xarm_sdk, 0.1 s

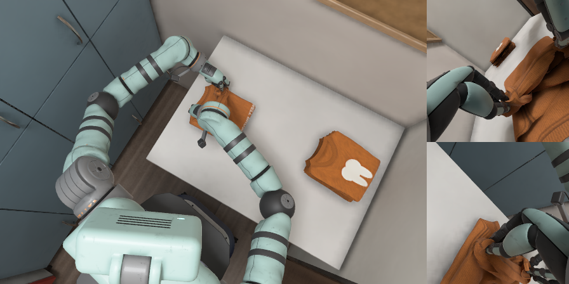R 422 202 59, 17 -20 -97, 1 98 -20, 0, tips 11 29 106, 17 41 105, 3 42 105. L 546 229 58, 14 -35 -93, -21 90 -37, 0, tips 12 -28 105, 18 -39 104, 3 -38 104. Base. Camera 189 -42 1146, 18 15 -97, 66 -75 0
right.set_servo_cartesian([421.8, 202.5, 59.1, -168.5, 9.8, -178.7])
right.set_gripper_position(0)
right.move_thumb(11.4, 29.1, 105.8)
right.move_index(16.9, 41.1, 105.1)
right.move_middle(3.1, 42.1, 105.0)
left.set_servo_cartesian([545.8, 228.9, 57.5, -158.1, 3.2, -165.9])
left.set_gripper_position(0)
left.move_thumb(12.2, -28.1, 104.8)
left.move_index(18.2, -38.7, 104.4)
left.move_middle(2.6, -38.4, 104.5)
base.move(0.0, 0.0, 0.0)

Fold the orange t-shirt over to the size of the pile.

right.set_servo_cartesian([421.4, 203.7, 49.3, -168.5, 9.0, -178.2])
right.move_thumb(14.2, 52.5, 97.0)
right.move_index(16.3, 29.4, 100.2)
right.move_middle(3.7, 37.3, 102.6)
left.set_servo_cartesian([546.3, 230.8, 47.5, -159.1, 3.1, -165.9])
left.set_gripper_position(5)
left.move_thumb(14.1, -46.0, 98.6)
left.move_index(15.9, -27.5, 99.6)
left.move_middle(3.8, -33.8, 101.9)
base.move(0.0, 0.1, 0.0)
